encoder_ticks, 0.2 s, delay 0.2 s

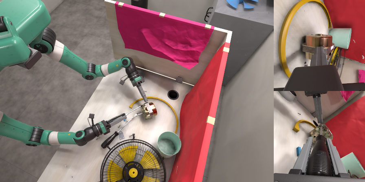R joints -21 7 89 -109 35 -117, 429 108 824, 58 81 -10, 59 -34 73, 32. L joints 28 24 90 -128 82 -143, 507 253 828, 70 -51 -50, 44 -24 87, 0. Torso joints 153. Base. Camera 641 -186 1714, -20 46 -86, 92 39 0
1808,2131,3066,803,2450,715,32,2366,2319,3070,593,2977,426,0,153,0,0,2048

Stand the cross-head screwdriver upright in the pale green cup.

1808,2131,3067,802,2451,715,22,2366,2319,3070,593,2977,426,0,153,0,0,2048
